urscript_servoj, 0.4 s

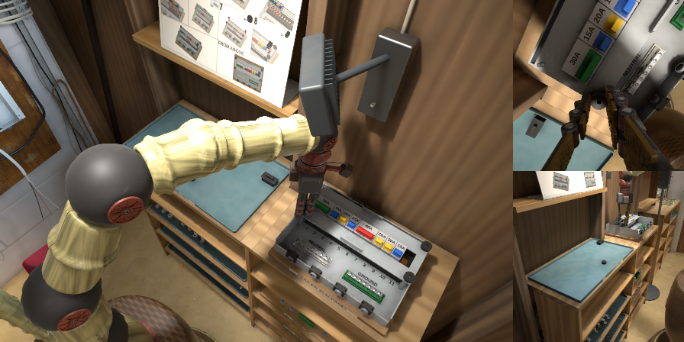R joints 21 7 20 88 0 65 -141, 554 -199 107, -1 1 -100, -87 -50 1, 23. Torso joints 14. Base. Camera 65 -386 919, 51 35 -79, 55 -84 -1
servoj([0.3669, 0.1280, 0.3549, 1.5300, 0.0035, 1.1379, -2.4614])
rq_move(211)
set_torso([0.014])
set_base([0.000, 0.000, 0.0000])

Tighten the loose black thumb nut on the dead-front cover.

servoj([0.3674, 0.1235, 0.3573, 1.5320, 0.0013, 1.1374, -1.6337])
rq_move(222)
